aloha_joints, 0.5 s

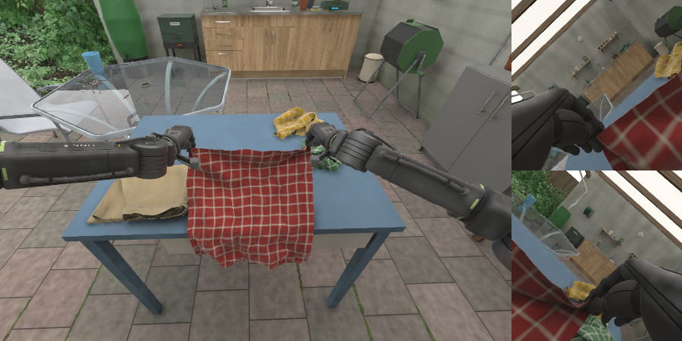R joints 70 46 -73 99 24 -44 58, 668 -157 975, 50 12 -86, 84 20 51, 0, tips 12 41 104, 19 44 106, 3 42 107, -11 39 102, -23 40 92. L joints 105 46 -120 104 16 -45 99, 655 182 975, 51 -5 -86, -85 7 -51, 0, tips 10 -57 96, 17 -36 103, 4 -30 100, -11 -38 102, -23 -40 92. Torso joints 678. Base. Head 0 42. Camera 138 0 1355, 74 0 -67, 0 -100 0
[1.827, 0.806, -2.101, 1.817, 0.273, -0.793, 1.730, 0.00, 0.010, -0.057, 0.096, 0.017, -0.036, 0.103, 0.004, -0.030, 0.100, -0.011, -0.038, 0.102, -0.023, -0.040, 0.092, 1.215, 0.810, -1.274, 1.725, 0.423, -0.775, 1.020, 0.00, 0.012, 0.041, 0.104, 0.019, 0.044, 0.106, 0.003, 0.042, 0.107, -0.011, 0.039, 0.102, -0.023, 0.040, 0.092, 0.678, 0.000, 0.000, 0.000, 0.001, 0.734]

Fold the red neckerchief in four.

[1.717, 0.672, -2.080, 1.555, 0.229, -0.727, 1.788, 0.01, 0.018, -0.076, 0.080, 0.015, -0.018, 0.091, 0.005, -0.027, 0.098, -0.011, -0.038, 0.102, -0.023, -0.040, 0.092, 1.184, 0.660, -1.263, 1.464, 0.331, -0.690, 1.030, 0.00, 0.020, 0.081, 0.075, 0.015, 0.017, 0.091, 0.005, 0.026, 0.098, -0.011, 0.039, 0.102, -0.023, 0.040, 0.092, 0.678, 0.000, 0.000, 0.000, 0.001, 0.734]
